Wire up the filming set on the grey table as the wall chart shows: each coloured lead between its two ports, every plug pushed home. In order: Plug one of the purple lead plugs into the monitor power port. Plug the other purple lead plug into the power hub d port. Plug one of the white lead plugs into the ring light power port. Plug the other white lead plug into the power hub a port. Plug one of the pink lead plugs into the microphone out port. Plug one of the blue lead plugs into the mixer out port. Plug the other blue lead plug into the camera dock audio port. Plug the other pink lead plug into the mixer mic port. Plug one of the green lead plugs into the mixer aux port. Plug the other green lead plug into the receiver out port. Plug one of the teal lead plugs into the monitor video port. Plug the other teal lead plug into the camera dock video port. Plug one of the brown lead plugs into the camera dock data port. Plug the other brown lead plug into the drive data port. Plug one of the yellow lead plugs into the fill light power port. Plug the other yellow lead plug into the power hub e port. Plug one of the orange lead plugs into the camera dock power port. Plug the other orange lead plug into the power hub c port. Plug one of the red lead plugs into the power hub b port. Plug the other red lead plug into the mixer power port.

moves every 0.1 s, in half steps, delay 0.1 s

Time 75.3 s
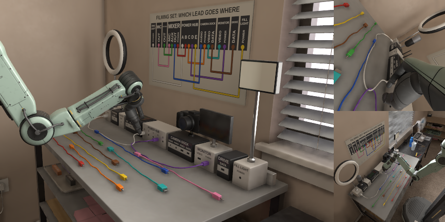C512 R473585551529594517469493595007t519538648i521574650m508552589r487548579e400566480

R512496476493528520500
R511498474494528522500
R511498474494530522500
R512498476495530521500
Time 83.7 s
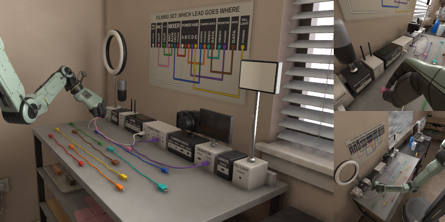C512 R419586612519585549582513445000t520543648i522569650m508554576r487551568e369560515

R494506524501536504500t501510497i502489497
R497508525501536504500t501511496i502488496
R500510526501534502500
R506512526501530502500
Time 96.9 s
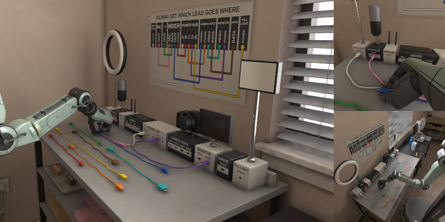C512 R422598588470585544584502555003t520540648i521572650m508552589r487548579e370574474

Rt500504501i500501500
Rt500503500i501495499
R496514500t501508498i502489497m500500498r500501498
Rt501513495i502483495m500500496r500500496
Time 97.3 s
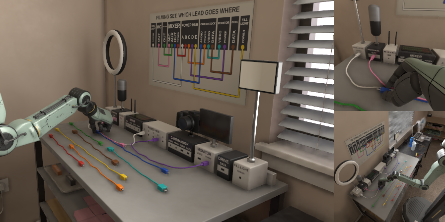C512 R422598588470585544584502554000t520542649i522571651m508552589r487548579e370574474

Rt501514495i502483494
Rm500500496r500500497
Rm500500496r500500497
Rm500500496r500500497
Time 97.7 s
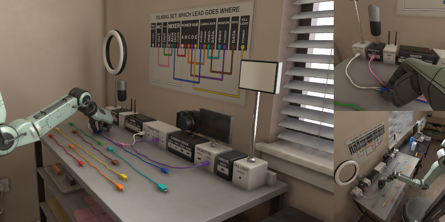C512 R422598588470585544584502554000t519543648i521570650m508552584r487549575e370574474

Rm500500496r500501497
Rm500500496r500501497
R495506498
R495490498m500501497r500501497
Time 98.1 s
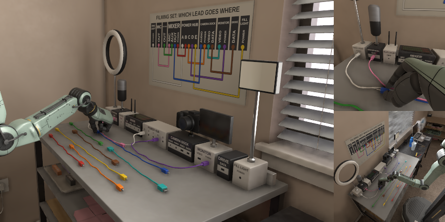C512 R422598588470585544584502554000t519543648i521570650m508552579r487549571e370574474

R499476498498506501500
R509462496500514500500t501511497i502486496m500501498r500501498
R514460492500522500500t501507498i502490497m500501498r500501498
R515464490500530500500t501508498i502489497
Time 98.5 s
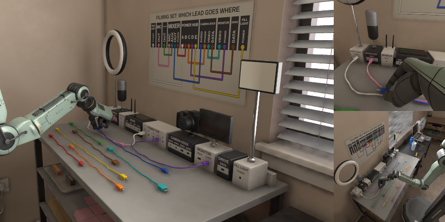C512 R423592587473585545588503548000t519542649i521569651m508554576r486551568e370574475

R515470490499534498500t501510497i502488496r500501499
R515476490499536498500t501512496i502487495
R515482490499536498500t501514496i502486495
R518490491499536498500t501515495i502485495
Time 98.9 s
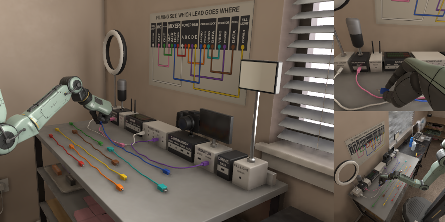C512 R427586585486585551597502523001t519542649i522568650m508554575r486552567e369574476

R518494491500536500500t502515495
R519496488498536501500
R520498490497536499500
R520500490499536498500
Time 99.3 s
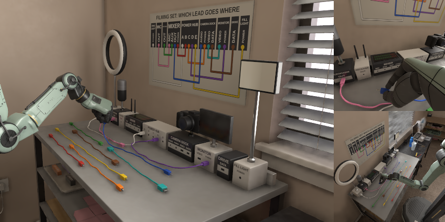C512 R432585582501585552600502495000t519542648i522569651m508554575r486552567e369574478

R520502490499536498500
R520502490497536499500
R520502492497536499500
R520504492499536498500
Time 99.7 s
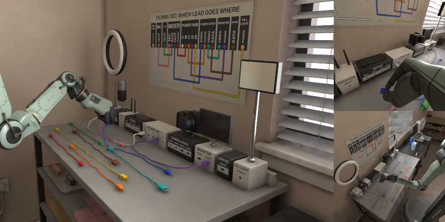C512 R437585580516586549595501468000t519542648i522569651m508554575r486552567e370573483

R520504492499536498500
R519504493497536499500t502512497i502487496
R519504494497536499500t502513496i503486495
R520508496497536499500t502514496i503485495
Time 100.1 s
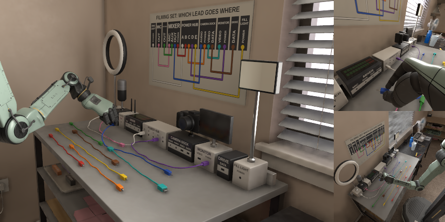C512 R442586578530585542582499443000t519542649i522568651m508554575r486552567e372571491

R521510498497536499500
R522512502497536499500
R525514509500534500500
R527518515500532500500t502513496i501487495
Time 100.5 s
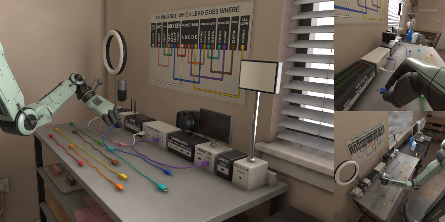C512 R448588577542585531563498422000t519542649i523568651m508554575r486552567e375567501

R526522518498524501500t502515495i501486494
R526522518498512501500
R520516513
R509508505
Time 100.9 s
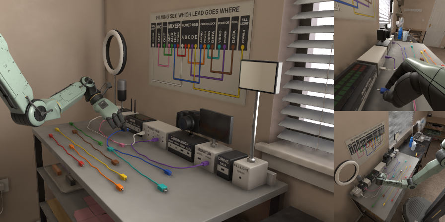C512 R454593581546586524550497414000t519542648i522569650m508554575r486552567e379561511

Rt502512496i502487496
Rt502508498i502491498
Rt501506498i501493498m500500501r500500501
R503498503t501507498i501492497
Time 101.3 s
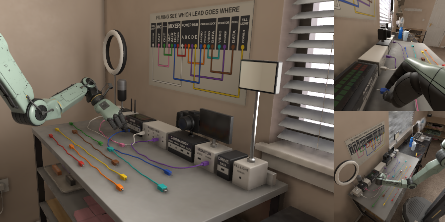C512 R454594581546586524551497414001t519542649i522569651m508554575r486552567e380561512

R506494504501502497500i501491497
R509492505503504497500t501509498i501492498
R511494506
R511496506502502499500
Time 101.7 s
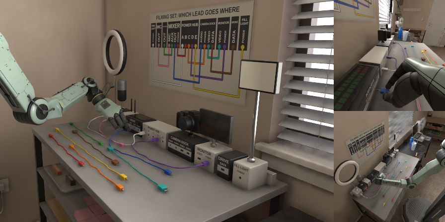C512 R456592582547585525549498413001t519542649i521569651m508554576r486552568e381560513

R511498506
R510498509
R509498507
R507498506i502490497
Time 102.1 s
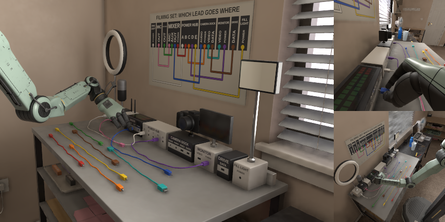C512 R458592584548584525549498413001t518542649i521569651m508554576r486552568e382558515

Rt504510497i502488496
Rt504512496i502487495
Rt504513496i502485495
Rt505515495i503484494
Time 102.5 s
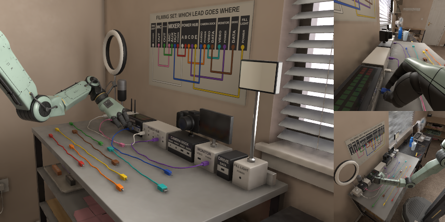C512 R459592584548584525549498413000t518543648i522569650m508554576r486552568e382558516

R503502503499502498500t506523492i505476490
R505502507499504498500t506528489i505471487
R506502510502508499500i500471486
R507504508502510499500t504523490i495480489
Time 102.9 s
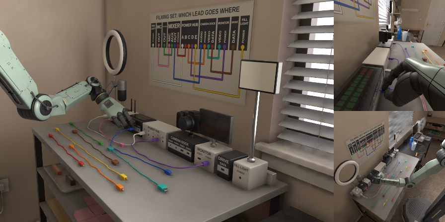C512 R459592585549584523546498411000t517549646i529562649m508554576r486552568e383557517

R505504507501510497500t507519492i500476488
R506504509503510497500
R506506510501510497500t509517494i503474487
R509506512502510499500
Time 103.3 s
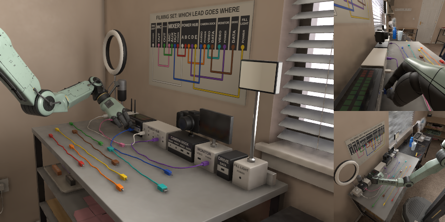C512 R460592586553582520538498408000t513552645i523565650m508554576r486552568e384554521

R509506512502506499500
Rt510515495
hold
hold
